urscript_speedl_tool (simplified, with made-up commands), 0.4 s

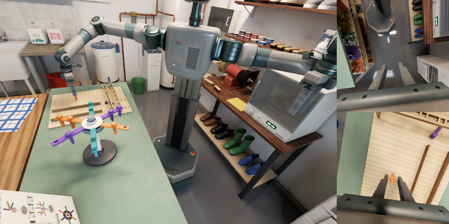R -636 637 983, 0 100 0, 54 0 -84, 35. L 557 322 500, 1 100 1, 92 -1 39, 44. Base. Camera 1595, 6 60 79, 100 -10 0

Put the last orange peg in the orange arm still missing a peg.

right: speedl(in_tool([-0.001, -0.001, -0.001, 0.00, 0.01, 0.02]), a=5)
right: rq_move(248)
left: speedl(in_tool([0.000, 0.000, 0.000, 0.00, 0.00, 0.00]), a=5)
left: rq_move(168)
set_base([0.000, 0.000, 0.000])
